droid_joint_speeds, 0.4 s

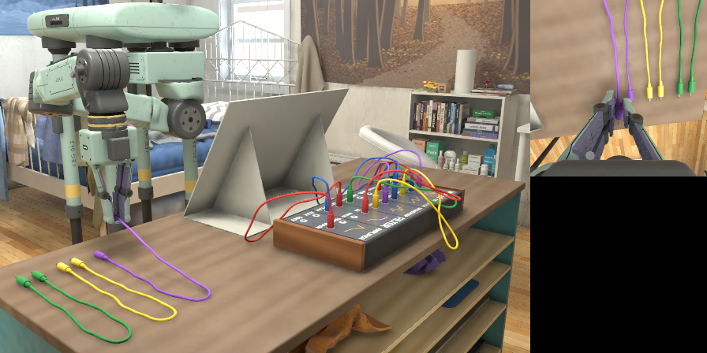R joints 98 103 -81 88 103 -98 1, 562 -436 85, 1 0 -100, -15 -99 0, 11. Torso joints 599. Base. Camera 1338 -927 368, -64 73 -24, 76 65 0

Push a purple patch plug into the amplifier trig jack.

[-0.38, 0.28, -0.02, -0.15, 0.11, 0.04, 1.44, 0.92, -0.002, 0.000, 0.000, 0.000]
